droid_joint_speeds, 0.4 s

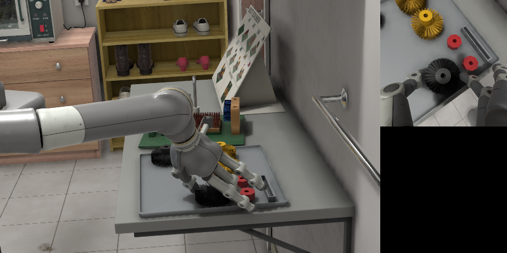R joints 57 94 88 101 -97 75 28, 645 78 35, 12 49 -86, 98 -18 3, 79, tips 0 -54 176, 30 114 165, 0 48 178, -30 114 166. Torso joints 728. Camera 1124 -1166 690, -37 86 -35, 93 37 -5

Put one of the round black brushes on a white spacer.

[-0.01, -0.12, 0.08, 0.04, 0.08, 0.05, 0.04, 0.58, 0.000, -0.009, 0.002, 0.000, -0.024, 0.015, 0.000, 0.013, 0.005, 0.000, -0.025, 0.015, 0.000]
